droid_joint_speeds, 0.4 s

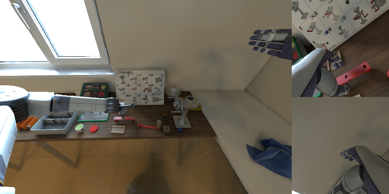R joints 33 59 27 123 -109 72 -76, 483 -368 572, 64 77 -2, 77 -64 -4, 96, tips 15 -12 123, 21 106 124, 4 106 125, -13 107 122, -28 104 102. L joints 95 37 -119 103 47 -54 89, 587 140 74, -2 -3 -100, -100 -1 2, 47, tips 15 -16 124, 24 -77 125, 6 -77 125, -10 -40 66, -22 -39 60. Torso joints 749. Head -2 40. Camera 135 -2 620, 76 -2 -64, -3 -100 0

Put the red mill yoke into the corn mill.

[0.00, 0.00, 0.00, 0.00, 0.00, 0.00, 0.00, 0.00, 0.000, 0.000, 0.000, 0.000, 0.000, 0.000, 0.000, 0.000, 0.000, 0.000, 0.000, 0.000, 0.000, 0.000, 0.000, -0.01, 0.01, -0.01, 0.02, -0.07, 0.00, -0.01, 0.52, 0.000, 0.000, 0.000, 0.000, 0.000, 0.000, 0.000, 0.000, 0.000, 0.000, 0.000, 0.000, 0.000, 0.000, 0.000, 0.000, 0.00, 0.00]
